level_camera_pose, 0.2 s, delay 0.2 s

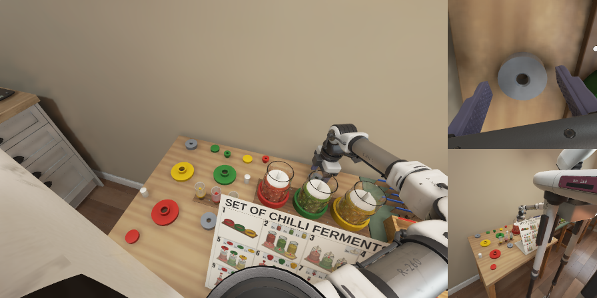R 374 637 457, 0 100 0, -2 0 -100, 74. Base. Camera 672, 0 73 69, 100 0 0
R593659364500600500498500400074 B500500500

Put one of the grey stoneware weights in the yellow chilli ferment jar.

R593662364500600501498501400034
